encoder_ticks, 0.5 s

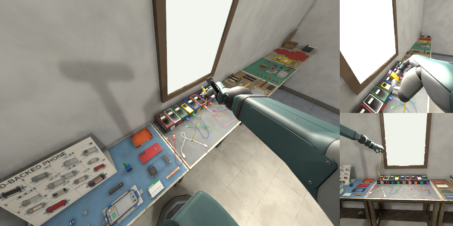R joints -52 1 112 11 58, 388 477 458, -10 69 -71, 99 16 1, 4, tips 18 33 106, 19 60 108, 6 45 62. Torso joints 698. Base. Head 52 50. Camera -13 234 825, 40 51 -77, 79 -62 0
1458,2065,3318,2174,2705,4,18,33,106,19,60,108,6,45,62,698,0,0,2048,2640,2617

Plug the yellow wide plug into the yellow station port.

1459,2064,3263,2228,2704,0,18,40,103,20,52,104,6,44,63,698,0,0,2048,2640,2617
